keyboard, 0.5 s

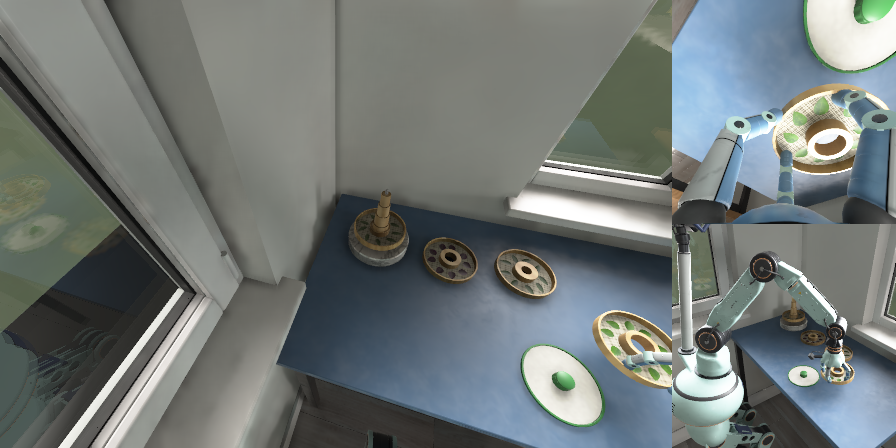R 637 576 109, 0 100 0, -8 0 100, 76, tips 0 -10 148, 54 35 146, -53 35 146. Base. Camera 1437, 0 75 66, 100 0 0

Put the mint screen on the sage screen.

> a90 r42 w68 q9 z2
